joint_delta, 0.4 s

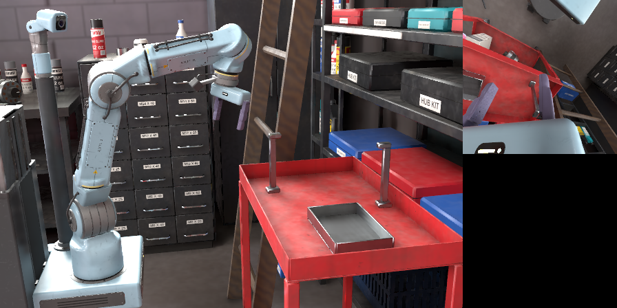R joints 61 17 69 75 -66 143 -93, 428 -69 1074, -22 8 -97, -66 72 21, 72. Torso joints 282. Base. Camera 286 -1366 1349, 13 95 -28, 99 -14 -4

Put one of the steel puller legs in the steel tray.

R440560460471518509694500 B500500500
